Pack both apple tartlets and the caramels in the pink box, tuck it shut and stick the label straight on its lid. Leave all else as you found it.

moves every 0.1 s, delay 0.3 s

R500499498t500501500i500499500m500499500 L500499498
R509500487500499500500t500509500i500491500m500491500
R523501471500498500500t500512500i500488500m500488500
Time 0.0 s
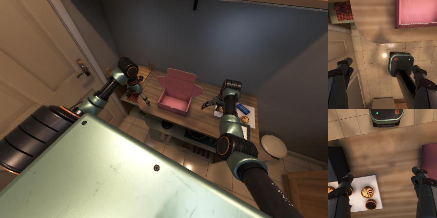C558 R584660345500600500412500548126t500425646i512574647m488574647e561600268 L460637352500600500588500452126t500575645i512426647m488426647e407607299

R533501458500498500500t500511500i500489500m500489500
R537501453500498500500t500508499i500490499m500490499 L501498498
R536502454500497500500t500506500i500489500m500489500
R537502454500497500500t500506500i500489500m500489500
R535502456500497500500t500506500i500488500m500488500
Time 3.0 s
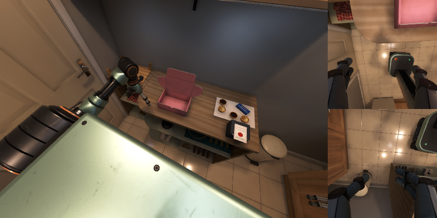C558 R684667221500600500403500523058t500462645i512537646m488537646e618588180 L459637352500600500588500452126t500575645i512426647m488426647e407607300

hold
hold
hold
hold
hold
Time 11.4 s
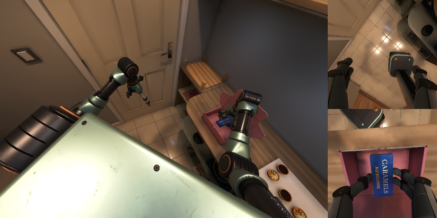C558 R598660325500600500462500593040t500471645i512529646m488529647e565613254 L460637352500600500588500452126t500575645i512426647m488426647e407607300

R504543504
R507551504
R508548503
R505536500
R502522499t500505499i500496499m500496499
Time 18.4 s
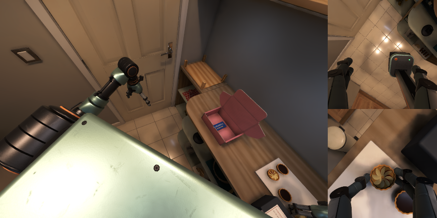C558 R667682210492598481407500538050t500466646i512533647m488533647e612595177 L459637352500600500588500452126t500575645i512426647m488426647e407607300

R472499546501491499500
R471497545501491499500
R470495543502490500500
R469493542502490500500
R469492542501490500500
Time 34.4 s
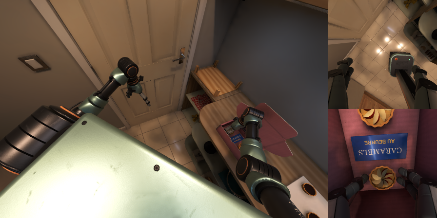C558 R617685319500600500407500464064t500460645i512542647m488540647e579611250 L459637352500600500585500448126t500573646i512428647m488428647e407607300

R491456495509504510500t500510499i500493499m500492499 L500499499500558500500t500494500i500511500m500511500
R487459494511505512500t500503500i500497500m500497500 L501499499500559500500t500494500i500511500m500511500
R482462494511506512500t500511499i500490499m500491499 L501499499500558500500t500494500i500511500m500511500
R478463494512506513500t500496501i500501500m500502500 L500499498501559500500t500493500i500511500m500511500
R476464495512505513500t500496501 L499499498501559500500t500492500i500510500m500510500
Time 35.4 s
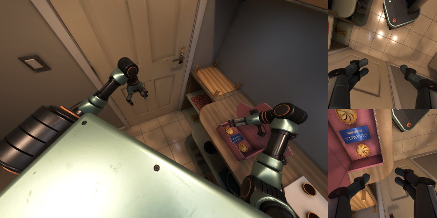C558 R602643316474592531405481475056t500463646i512536646m488536646e582619233 L459637352500600500418500443069t500547646i512461647m488461647e407607300

R490485497 L528490503506518491500t500497500i500502500m500502500
R498496499 L528490503505517491500t500487498i500506499m500506499
L529490505504518491500t500502501i500494501m500494501
L529490505503518491500
L529489504502518491500t500506501
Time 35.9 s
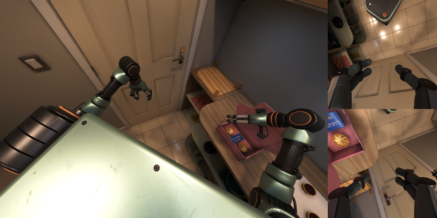C558 R592628315460579546408466478057t500462646i512537646m488537646e586620225 L468634354511599505401511500050t500536645i512469646m488469646e410609300

R500499498501500500500 L529489503503518492500
L529489503504518492500
L530489504505518491500
L530488504505518490500
L529489504505517491500
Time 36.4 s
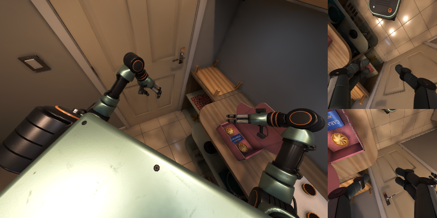C558 R592628315459579546409466478057t500462646i512537646m488537646e586620225 L483629356527596504409525532057t500538646i512464647m488464647e422613303

L529489504506517491500
L529489504507517491500
L530489504507517490500
L531489505507516490500
L531489505507516491500
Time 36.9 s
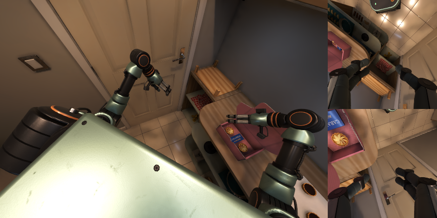C558 R592628315460579546409466478057t500462646i512537646m488537646e586620225 L499624359543590501428533561058t500538646i512463647m488463647e434616305

L532488505507517491500
L535487506506518492500
L529489505504515494500
L515493502
hold
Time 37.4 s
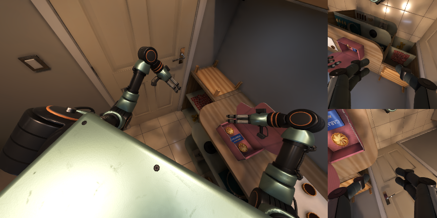C558 R592628315460579546409466478057t500462646i512537646m488537646e586620225 L515618362557582497455534583058t500538646i512463647m488463647e447616308

hold
hold
hold
hold
R501500501
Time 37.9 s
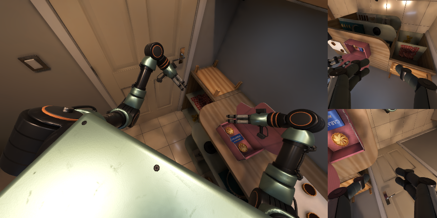C558 R592628314459579546409466478057t500462646i512537646m488537646e585620224 L523615363560579492468533589058t500538646i512463647m488463647e455613310

L499499499
hold
hold
B501501497
B504503489
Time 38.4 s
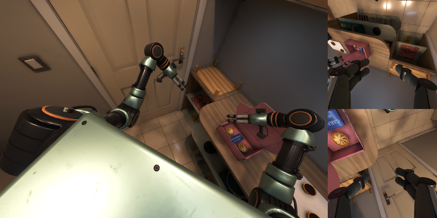C558 R592628315459579546409466478057t500462646i512537646m488537646e585620225 L523616363560579492468533589058t500538646i512463647m488463647e455614310

B508506476
B512509463
B515511452
B519514441
B522515432
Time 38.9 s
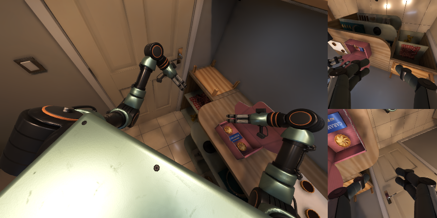C558 R592628315460579546409466478057t500462646i512537646m488537646e586620226 L523615363560579492468533589058t500538646i512463647m488463647e455614311

B524517426
B525517422
B526518419
B527518419
B526518419
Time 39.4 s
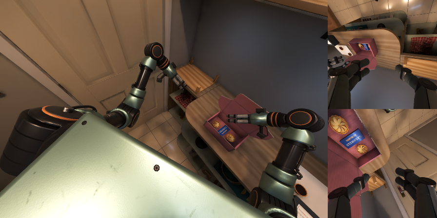C558 R592628315459579546409466478057t500462646i512537646m488537646e586620225 L523616363560579492468533589058t500538646i512463647m488463647e455613311

B525517424
B522515431
B520514438
B516511449
B513509460
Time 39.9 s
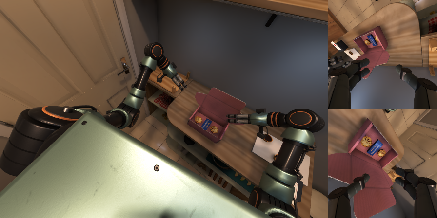C558 R592628315459579546409466478057t500462646i512537646m488537646e586620224 L523616363560579492468534589058t500538646i512463647m488463647e455613310

B509506473
B504504485
hold
hold
hold
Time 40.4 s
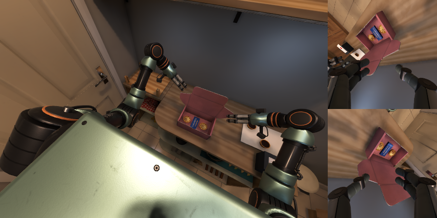C558 R592628315459579546409466478057t500462646i512537646m488537646e585620224 L523616363560579492468533589058t500538646i512463647m488463647e454614310

hold
hold
R511500515494500504500 L504513507493500503500
R520499529487500507500 L507525514487500506500
R522499538485499508500 L509530518485500508500
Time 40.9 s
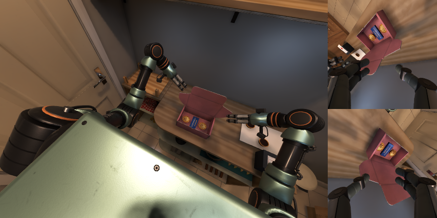C558 R592628315459579546409466478057t500462646i512537646m488537646e586620225 L523615363560579492468533589058t500538646i512463647m488463647e455614311

R518501538485499507500 L509529517486499508500
R510501525489500505500 L506519510490499506500
R502499508 L501507502
hold
hold
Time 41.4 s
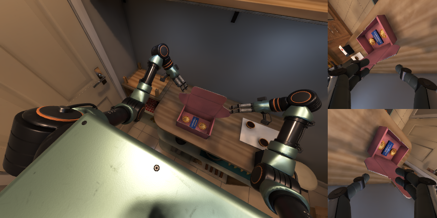C558 R600629328450581530413453484057t500462646i512537646m488537646e589608246 L526627369553582476464547581058t500538646i512463647m488463647e462608315

hold
hold
R501500501 L501500501
R500500501 L501500500
hold
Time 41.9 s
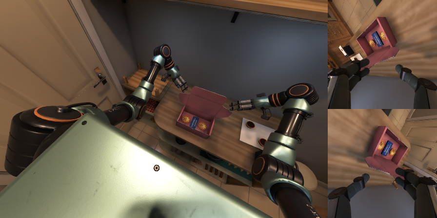C558 R600629331449582527414451487057t500462646i512537646m488537646e590605250 L526629370551582473463549579058t500538646i512463647m488463647e464606317

R499499498
hold
hold
R491514504 L509514494
R482528508 L517528489
